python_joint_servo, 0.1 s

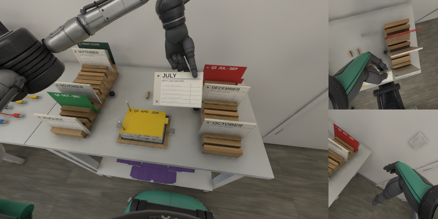R joints 116 105 -84 126 -93 76 -159, 404 -404 258, 1 1 -100, 100 0 1, 96, tips 15 -12 123, 21 106 124, 4 106 125, -13 107 122, -28 104 102. L joints 92 23 -71 80 101 -95 81, 473 -27 206, -69 -46 -56, -60 -7 79, 2, tips 14 -39 124, 24 -54 125, 6 -57 125, -10 -43 56, -22 -42 51. Torso joints 224. Base. Head 8 45. Camera 143 11 465, 59 10 -80, 14 -99 -2
right.servo_j([2.021, 1.838, -1.462, 2.199, -1.622, 1.323, -2.766])
right.gripper.move(0.096)
right.move_thumb(0.015, -0.012, 0.123)
right.move_index(0.021, 0.106, 0.124)
right.move_middle(0.004, 0.106, 0.125)
right.move_ring(-0.013, 0.107, 0.122)
right.move_little(-0.028, 0.104, 0.102)
left.servo_j([1.602, 0.407, -1.242, 1.404, 1.758, -1.659, 1.410])
left.gripper.move(0.002)
left.move_thumb(0.014, -0.039, 0.124)
left.move_index(0.024, -0.054, 0.125)
left.move_middle(0.006, -0.057, 0.125)
left.move_ring(-0.010, -0.043, 0.056)
left.move_little(-0.022, -0.042, 0.051)
torso.move(0.224)
base.move(0.000, 0.000, 0.000)
head.move(0.139, 0.785)

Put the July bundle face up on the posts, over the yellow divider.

right.servo_j([2.022, 1.838, -1.460, 2.199, -1.621, 1.325, -2.766])
left.servo_j([1.560, 0.444, -1.248, 1.352, 1.862, -1.743, 1.368])
left.gripper.move(0.000)
left.move_thumb(0.018, -0.053, 0.119)
left.move_index(0.022, -0.048, 0.123)
left.move_middle(0.006, -0.049, 0.121)
left.move_ring(-0.010, -0.043, 0.055)
left.move_little(-0.021, -0.041, 0.052)
head.move(0.140, 0.784)
